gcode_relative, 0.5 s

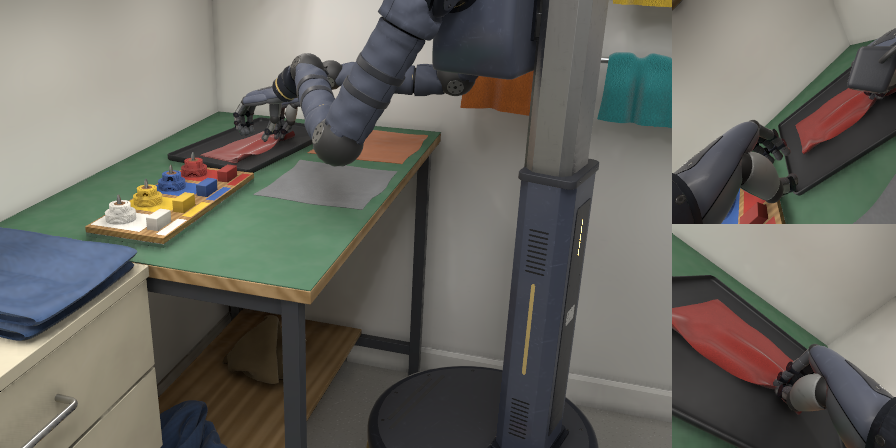R 675 -123 27, 20 2 -98, 97 10 20, 0, tips 15 45 124, 23 53 126, 3 50 126, -12 47 122, -27 49 109. L 584 81 95, 24 3 -97, -97 -7 -25, 29, tips 15 -25 124, 21 -69 125, 4 -69 125, -12 -69 122, -27 -72 109. Base. Camera -578 1457 596, 52 -76 -38, -83 -56 0

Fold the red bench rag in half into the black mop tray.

T1 G91 G1 X-6.4 Y-0.4 Z16.1 A1.0 B-7.4 C-0.3 S0.5
T1 M100 (thumb) 0.4 -0.2 1.5
T2 G91 G1 X-88.4 Y31.6 Z4.8 A-1.3 B5.0 C2.8 S28.8
